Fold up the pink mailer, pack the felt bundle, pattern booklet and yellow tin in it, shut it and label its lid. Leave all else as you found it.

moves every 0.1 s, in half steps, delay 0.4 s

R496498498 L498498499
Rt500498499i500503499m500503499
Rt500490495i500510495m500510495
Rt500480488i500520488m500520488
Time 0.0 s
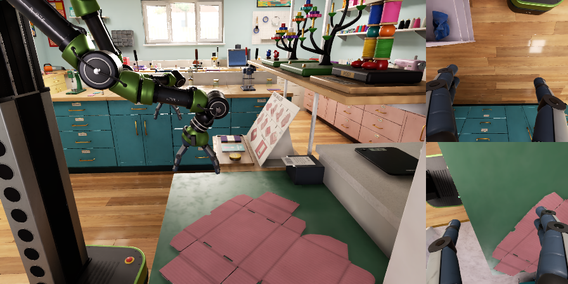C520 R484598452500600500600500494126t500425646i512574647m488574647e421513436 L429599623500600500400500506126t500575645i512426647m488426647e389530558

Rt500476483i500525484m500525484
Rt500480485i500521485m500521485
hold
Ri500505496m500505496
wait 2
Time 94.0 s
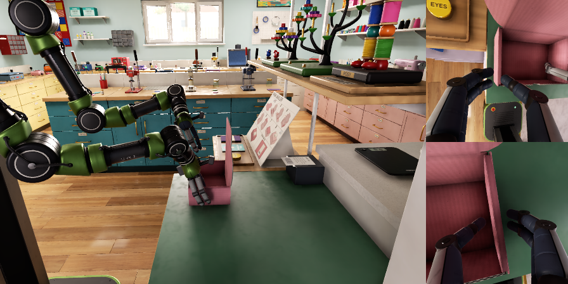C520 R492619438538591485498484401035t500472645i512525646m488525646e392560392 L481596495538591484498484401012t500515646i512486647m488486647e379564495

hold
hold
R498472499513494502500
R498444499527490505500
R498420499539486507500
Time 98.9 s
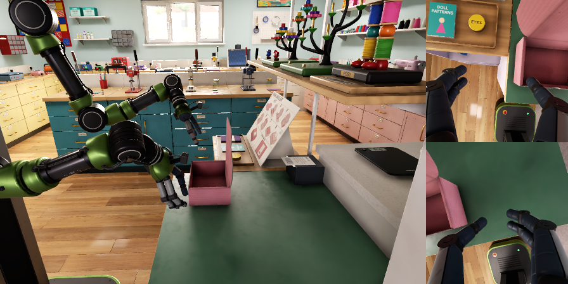C520 R475598403541591504485511402034t500474645i512525646m488525646e366568376 L480589509541591501504500400104t500561645i512440647m488440647e379564497

R415490372478490486500
R418490380480490487500
R439494413485494490500
R465496451
R486498479
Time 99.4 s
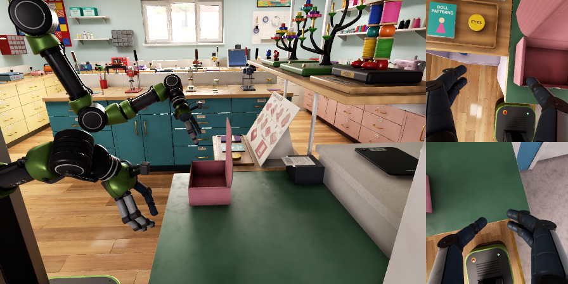C520 R459595378550586494492498400034t500474645i512525646m488525646e347568377 L480589509541591501504500400104t500562646i512440647m488440647e379564497

hold
hold
hold
hold
hold
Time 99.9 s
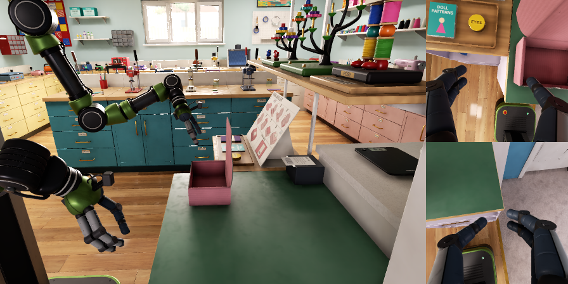C520 R449594362556582489496489401034t500474645i512525646m488525646e339567383 L480589509541591501504500400104t500562646i512440647m488440647e380564497

L496498498
L494496499
hold
hold
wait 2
R498496499 L498496499
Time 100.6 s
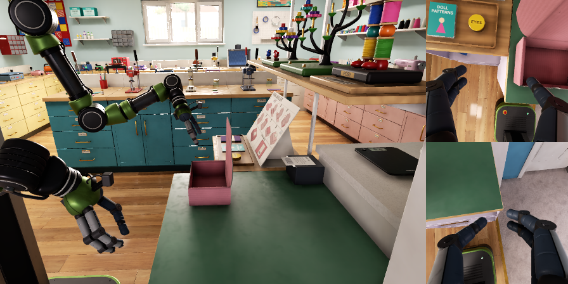C520 R449594362556582488496489401034t500474645i512525646m488525646e339567383 L480589509541591501504500400104t500562646i512440647m488440647e379564497

R498484499e501484498 L498484499e502484501
R498470499e501470498 L498470499e502470501
R498462499e501460498 L498462499e502460501
R497470501e501468498 L498470499e500466500
hold
hold
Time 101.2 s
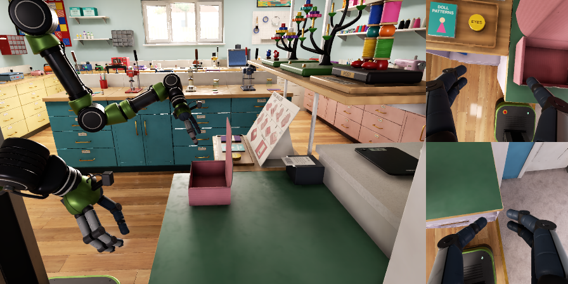C520 R449593362556582488496489401034t500474645i512525646m488525646e339567383 L480588509541591501504500400104t500562646i512440647m488440647e379564497

hold
hold
B501501500
B504507500
B509517500
L500500504 B515529500
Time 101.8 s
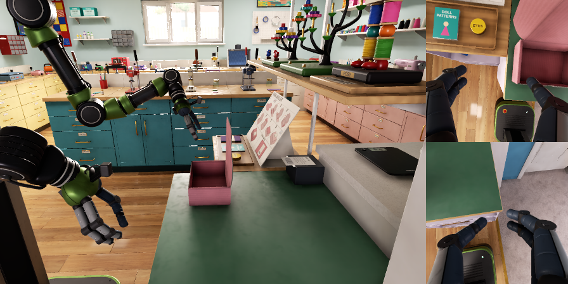C520 R449589362556582488496489401034t500474645i512525646m488525646e339561383 L480584509541591501504500400104t500562646i512440647m488440647e379558496

B522540500
B527550500
B530556500
B531559500
B532559501
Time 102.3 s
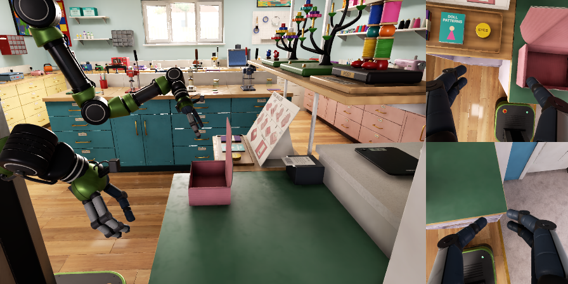C520 R452589369556582489496489401034t500474645i512525646m488525646e342561389 L483583516541591502504500400104t500562646i512440647m488440647e382558503

B531557501
B528552500
B524545500
B519536500
B514526500
